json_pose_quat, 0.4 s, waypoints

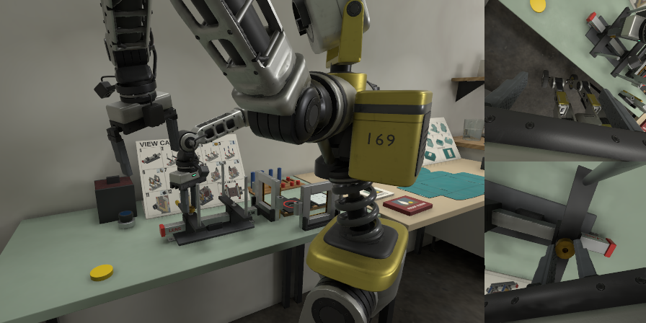R 461 57 99, -1 0 -100, -5 100 0, 27. L 322 276 321, 13 -23 -97, -1 -97 23, 110. Base. Camera -161 613 450, 58 -78 -24, -80 -60 -1
{"right": {"position": [0.461, 0.057, 0.099], "rotation": [0.003, 0.024, -1.000, -0.001], "gripper": 0.027}, "left": {"position": [0.322, 0.276, 0.321], "rotation": [0.115, 0.991, 0.000, 0.064], "gripper": 0.110}, "base": [0.000, 0.000, 0.000]}

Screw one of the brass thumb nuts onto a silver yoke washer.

{"right": {"position": [0.460, 0.056, 0.098], "rotation": [0.003, -0.085, -0.996, -0.001], "gripper": 0.000}, "left": {"position": [0.322, 0.275, 0.321]}}
